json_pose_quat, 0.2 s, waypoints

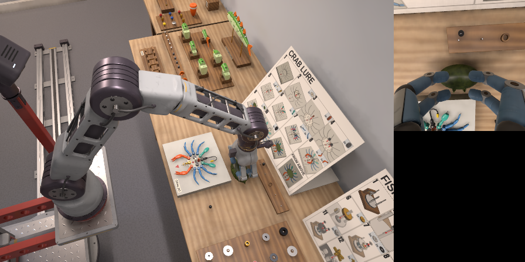R 874 -100 23, 0 0 -100, -3 -100 0, 32, tips 19 -24 130, 18 24 131, -18 24 131, -18 -24 130. Camera 577 -514 929, 18 55 -82, 95 -30 1
{"arm": {"position": [0.874, -0.100, 0.023], "rotation": [0.001, -1.000, 0.014, 0.000], "gripper": 0.032, "thumb": [0.019, -0.024, 0.130], "index": [0.018, 0.024, 0.131], "middle": [-0.018, 0.024, 0.131], "ring": [-0.018, -0.024, 0.130]}}

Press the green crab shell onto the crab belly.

{"arm": {"position": [0.874, -0.100, 0.017], "index": [0.018, 0.023, 0.131], "middle": [-0.018, 0.023, 0.131]}}
